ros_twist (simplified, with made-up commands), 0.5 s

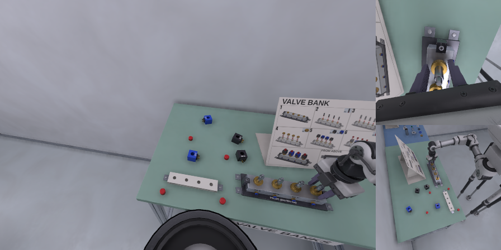R 542 -400 63, 0 0 -100, -94 -34 0, 40. Base. Camera 249 15 614, 68 13 -72, 19 -98 0

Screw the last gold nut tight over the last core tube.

twist: {linear: {x: 0.000, y: 0.000, z: -0.001}, angular: {x: 0.00, y: 0.00, z: 0.67}}
gripper: {position: 0.023}
cmd_vel: {linear: {x: 0.000, y: 0.000}, angular: {z: 0.000}}
